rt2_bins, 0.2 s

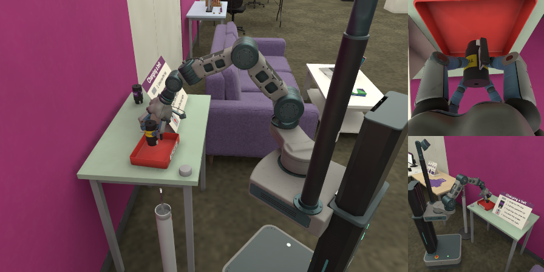R 655 232 138, 40 26 -88, 15 93 35, 51, tips 0 -35 155, 35 0 156, 0 36 156, -35 0 156. Base. Camera -269 854 833, 57 -59 -56, -72 -69 0

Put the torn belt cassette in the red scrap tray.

0 128 128 111 128 128 128 197 128 128 128 128 128 128 128 128 128 128 128 128 128 128 128
